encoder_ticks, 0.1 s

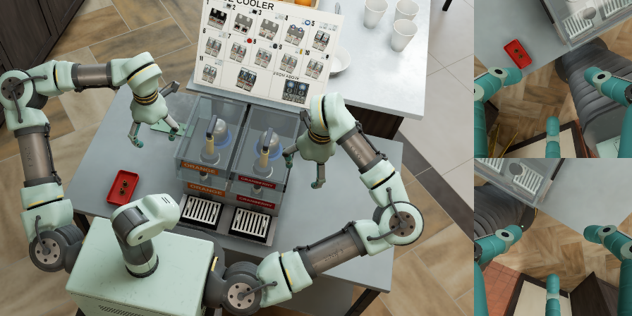R joints 127 59 -94 108 -115 140 -89, 392 -319 443, 0 2 -100, -2 -100 -2, 79, tips 0 -48 147, 41 24 147, -41 24 147. L joints 124 30 -92 105 -96 116 -54, 409 102 441, 1 -2 -100, -5 -100 2, 80, tips 0 48 146, 41 -24 146, -41 -24 147. Torso joints 384. Base. Camera -309 -235 1512, 54 8 -84, 21 -98 4
3488,2717,981,3277,735,3636,1039,79,0,-48,147,41,24,147,-41,24,147,3458,2385,1000,3248,950,3369,1430,80,0,48,146,41,-24,146,-41,-24,147,384,0,0,2048

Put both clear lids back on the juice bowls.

3508,2739,966,3288,731,3654,1017,79,0,-48,147,41,24,147,-41,24,147,3466,2406,1003,3274,958,3377,1432,80,0,47,146,42,-24,147,-41,-24,147,384,0,0,2048
